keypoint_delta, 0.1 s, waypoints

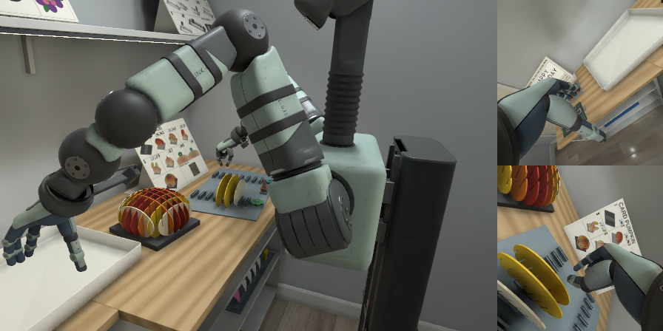R -78 439 1341, 2 99 15, -99 -1 17, 4, tips 13 27 104, 13 51 106, 5 36 62, -8 34 55. L -279 309 454, 0 100 0, 96 0 -27, 81, tips 13 10 103, 18 -89 104, 3 -89 105, -11 -90 102. Base. Camera 607, 1 31 95, 100 -4 0

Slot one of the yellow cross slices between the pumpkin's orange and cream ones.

R504530509509500498501501503t500500500i500500500m500500500r500500500 L500500500 B500501500
